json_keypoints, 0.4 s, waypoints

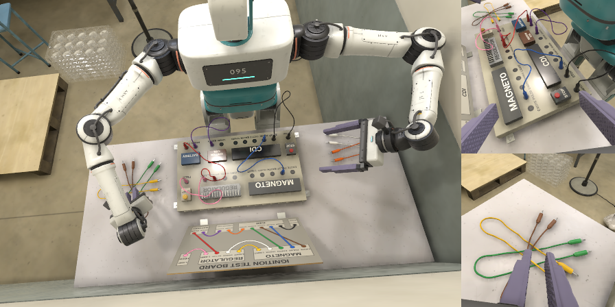R 419 -432 111, -61 -37 -70, -53 85 2, 21. L 356 264 216, -20 -68 -70, -96 28 0, 125. Base. Camera 653 -1 1017, -37 -6 -93, 6 99 -9
{"right": {"points": [492.4, -388.2, 195.6, 430.2, -449.7, 110.9, 408.3, -415.0, 111.7]}, "left": {"points": [379.2, 346.3, 300.8, 285.9, 284.7, 216.2, 425.1, 244.3, 216.3]}, "base": [0.0, 0.0, 0.000]}

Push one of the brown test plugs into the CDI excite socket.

{"right": {"points": [494.3, -396.1, 154.1, 431.8, -460.6, 71.9, 409.5, -426.1, 72.0]}, "left": {"points": [379.0, 346.5, 300.8, 285.5, 285.0, 216.2, 425.1, 244.4, 216.3]}}
